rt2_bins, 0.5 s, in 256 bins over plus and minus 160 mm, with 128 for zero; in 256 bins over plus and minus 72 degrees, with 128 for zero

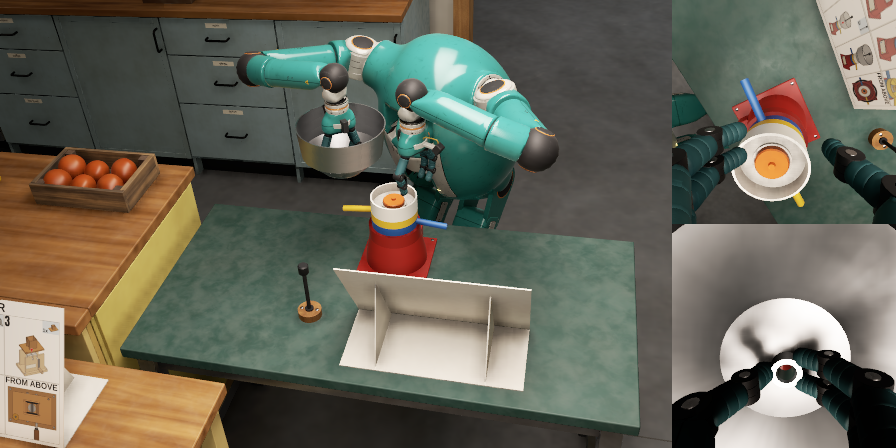R 360 -49 1009, 1 0 -100, -94 34 -1, 15, tips 0 -17 145, 12 16 146, -12 15 146. L 358 196 1035, 0 0 -100, 100 0 0, 62, tips 0 40 146, 12 -39 147, -12 -39 146. Base. Camera 1539 1205 2101, -53 -59 -60, -69 72 -9

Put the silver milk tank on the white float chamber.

0 128 128 128 128 128 128 254 128 128 128 128 128 128 128 128 128 128 128 128 128 128 128 129 128 128 128 128 128 128 128 128 128 128 128 133
